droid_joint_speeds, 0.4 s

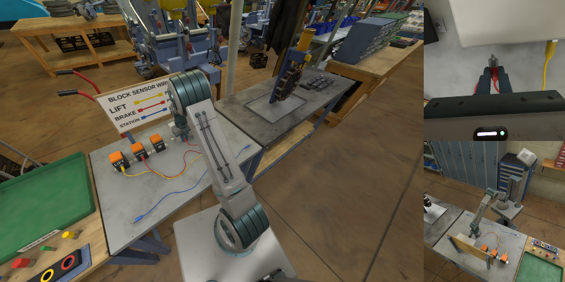R joints -12 40 -7 97 7 44 -14, 598 66 65, 0 0 -100, 27 -96 0, 13. Torso joints 559. Base. Camera -3 122 708, 62 -24 -75, -36 -93 0

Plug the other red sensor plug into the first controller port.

[-0.01, 0.02, 0.00, -0.03, -0.01, 0.02, 0.00, 1.00, 0.000, 0.000, 0.000, 0.000]
